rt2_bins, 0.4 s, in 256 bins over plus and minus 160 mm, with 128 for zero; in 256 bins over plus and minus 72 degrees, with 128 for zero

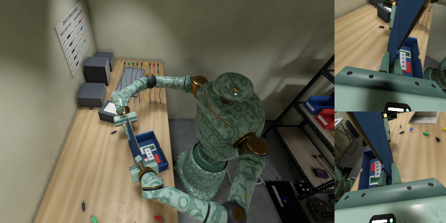R 600 -66 986, -2 84 -53, 100 1 -1, 9. L 598 61 985, 0 -85 -53, -100 0 0, 8. Base. Camera 696 425 1714, -34 -60 -73, -91 40 10

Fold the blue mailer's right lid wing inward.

0 128 128 128 128 128 128 255 128 151 129 128 128 128 140 128 128 128
